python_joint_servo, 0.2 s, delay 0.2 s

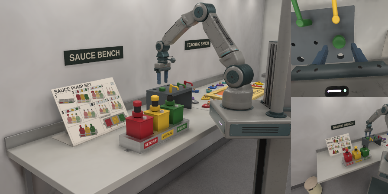R joints 46 30 1 99 0 51 -5, 422 -374 217, 0 0 -100, 65 76 0, 60. Torso joints 569. Base. Camera 508 1374 564, 1 -97 -25, -100 -1 -1
arm.servo_j([0.810, 0.523, 0.012, 1.721, -0.006, 0.897, -0.086])
arm.gripper.move(0.060)
torso.move(0.569)
base.move(0.000, 0.000, 0.000)

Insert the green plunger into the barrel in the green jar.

arm.servo_j([0.811, 0.530, 0.010, 1.720, -0.006, 0.886, -0.088])
